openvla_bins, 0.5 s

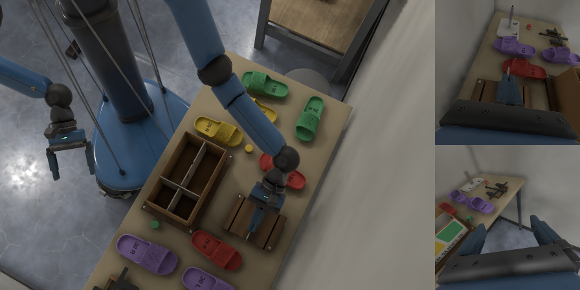R -418 81 1260, 14 98 17, -99 15 -5, 94. L 103 234 1253, -38 87 31, -89 -44 15, 2. Base. Camera 1367, 0 -32 -95

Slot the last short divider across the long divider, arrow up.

128 128 128 128 128 128 255 128 112 78 126 128 127 0 128 128 128
